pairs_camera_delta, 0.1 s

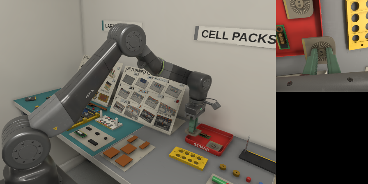R 250 167 908, -4 94 35, -64 25 -73, 16. Base. Camera 553, 3 -93 -35

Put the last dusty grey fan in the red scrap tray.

position x=+24 y=-1 z=+10 rotation rx=+0.2 ry=+0.2 rz=-0.3 grip=-16 | base forward=+0 left=+0 turn_left=+0.0
